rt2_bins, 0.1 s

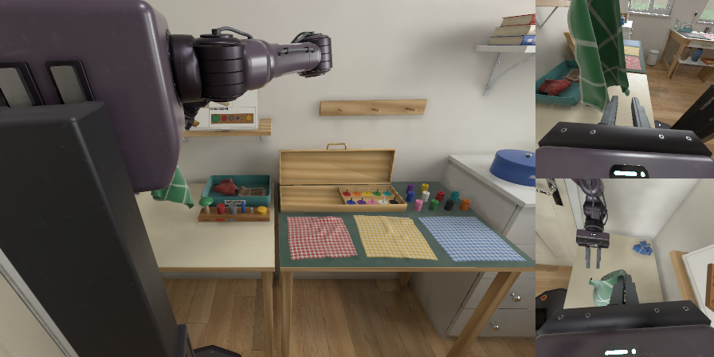R 451 -33 1215, 37 64 -68, 93 -20 32, 2. L 408 92 1039, -17 -91 -38, -98 19 -1, 23. Base. Camera -431 -201 1482, 86 -19 -48, -22 -97 -2

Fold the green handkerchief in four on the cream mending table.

0 128 128 128 128 128 128 255 128 128 128 128 128 128 201 128 128 128
